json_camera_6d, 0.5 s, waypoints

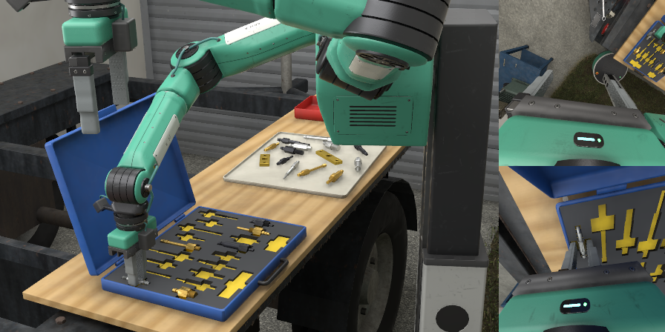R -236 233 1581, 4 93 37, 46 -35 82, 20. L -182 -73 956, 4 93 37, 15 -37 92, 110. Base. Camera 827, -4 -93 -37
{"right": {"position": [-0.236, 0.233, 1.581], "rotation": [-0.889, -0.141, 0.435, 0.456, -0.346, 0.820], "gripper": 0.020}, "left": {"position": [-0.182, -0.073, 0.956], "rotation": [-0.988, -0.020, 0.151, 0.147, -0.370, 0.917], "gripper": 0.110}, "base": [0.000, 0.000, 0.000]}

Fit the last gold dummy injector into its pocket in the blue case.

{"right": {"position": [-0.235, 0.218, 1.577], "rotation": [-0.885, -0.134, 0.446, 0.464, -0.345, 0.816], "gripper": 0.033}, "left": {"position": [-0.182, -0.073, 0.956], "rotation": [-0.988, -0.021, 0.150, 0.147, -0.369, 0.918], "gripper": 0.110}, "base": [0.000, 0.000, 0.001]}
